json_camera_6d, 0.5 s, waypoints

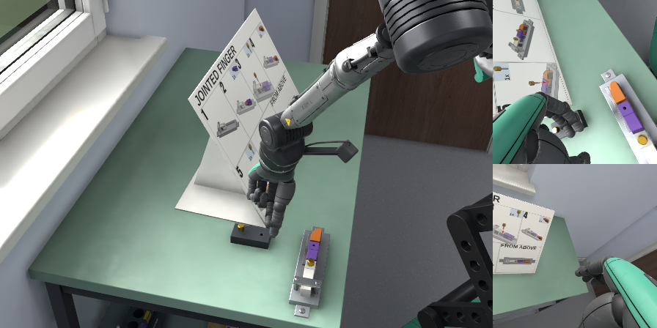R 330 -333 1074, -2 79 61, -58 -50 64, 96, tips 15 -12 123, 21 106 124, 4 106 125, -13 107 122, -28 104 102. L 48 107 1014, -14 96 26, -2 26 -97, 26, tips 15 -26 124, 24 -68 125, 7 -68 125, -10 -40 66, -21 -39 59. Base. Camera 779, 2 -80 -61
{"right": {"position": [0.330, -0.333, 1.074], "rotation": [-0.812, 0.344, -0.472, -0.583, -0.502, 0.639], "gripper": 0.096, "thumb": [0.015, -0.012, 0.123], "index": [0.021, 0.106, 0.124], "middle": [0.004, 0.106, 0.125], "ring": [-0.013, 0.107, 0.122], "little": [-0.028, 0.104, 0.102]}, "left": {"position": [0.048, 0.107, 1.014], "rotation": [0.989, 0.144, 0.015, -0.023, 0.255, -0.967], "gripper": 0.026, "thumb": [0.015, -0.026, 0.124], "index": [0.024, -0.068, 0.125], "middle": [0.007, -0.068, 0.125], "ring": [-0.010, -0.040, 0.066], "little": [-0.021, -0.039, 0.059]}, "base": [0.000, 0.000, 0.000]}

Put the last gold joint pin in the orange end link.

{"right": {"position": [0.330, -0.333, 1.074], "rotation": [-0.812, 0.343, -0.472, -0.583, -0.501, 0.639], "gripper": 0.096, "thumb": [0.015, -0.012, 0.123], "index": [0.021, 0.106, 0.124], "middle": [0.004, 0.106, 0.125], "ring": [-0.013, 0.107, 0.122], "little": [-0.028, 0.104, 0.102]}, "left": {"position": [0.023, 0.103, 1.019], "rotation": [0.859, -0.108, 0.501, 0.506, 0.336, -0.794], "gripper": 0.026, "thumb": [0.016, -0.026, 0.124], "index": [0.024, -0.067, 0.125], "middle": [0.007, -0.067, 0.125], "ring": [-0.010, -0.040, 0.066], "little": [-0.021, -0.038, 0.059]}, "base": [0.000, 0.000, 0.000]}
